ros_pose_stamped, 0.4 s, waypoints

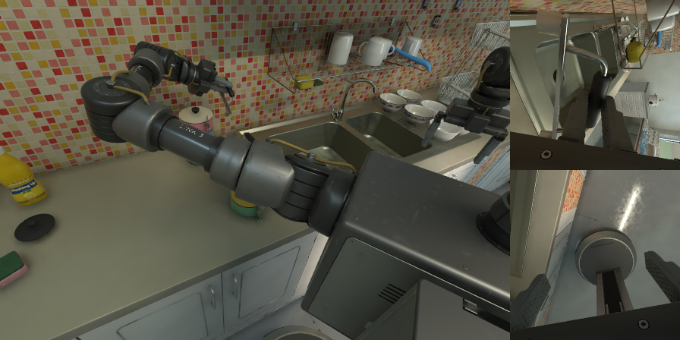R 457 -7 322, 0 0 -100, 0 -100 0, 110. L 425 670 311, 77 -47 -43, 11 -57 81, 17. Base. Camera -256 186 678, 67 34 -66, 51 -86 7
right_pose: {position: {x: 0.4571, y: -0.0069, z: 0.3217}, orientation: {x: -1.000, y: 0.000, z: 0.000, w: 0.000}}
right_gripper: {position: 0.1100}
left_pose: {position: {x: 0.4248, y: 0.6696, z: 0.3107}, orientation: {x: 0.812, y: 0.241, z: 0.358, w: 0.393}}
left_gripper: {position: 0.0167}
base: {forward: 0.0000, left: 0.0000, turn_left: 0.000}

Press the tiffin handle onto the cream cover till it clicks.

right_pose: {position: {x: 0.4569, y: -0.0070, z: 0.3218}, orientation: {x: -1.000, y: 0.000, z: 0.000, w: 0.000}}
left_pose: {position: {x: 0.3853, y: 0.7342, z: 0.3221}, orientation: {x: 0.665, y: 0.319, z: 0.395, w: 0.548}}
left_gripper: {position: 0.0000}
